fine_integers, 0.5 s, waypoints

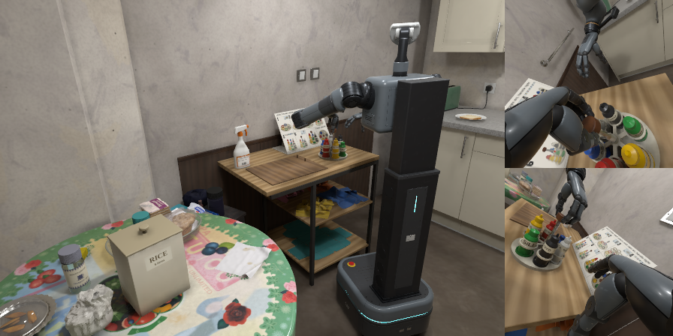R 707 -161 135, 7 28 -96, 26 92 29, 96, tips 17 -13 122, 29 106 123, 6 107 125, -18 107 121. L 578 60 183, 0 1 -100, -78 62 0, 26, tips 17 -25 123, 25 -68 124, 6 -67 124, -13 -40 60. Base. Camera -1325 985 762, 91 -18 -37, -21 -98 -5
70682,-16116,13488,4218,30459,4498,9600,1673,-1280,12175,2910,10637,12334,560,10692,12478,-1802,10730,12100,57817,6036,18302,-13628,28248,96,2624,1707,-2509,12311,2546,-6820,12439,560,-6746,12409,-1325,-4035,6042,0,0,0

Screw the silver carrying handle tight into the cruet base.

70725,-16052,13520,4201,30416,4530,9545,1680,-1294,12232,2908,10647,12334,560,10708,12476,-1847,10723,12104,57862,6290,18281,1909,31266,-7,1190,2156,-6119,10815,2339,-4857,11747,560,-4918,11606,-1326,-4136,5699,1,1,0
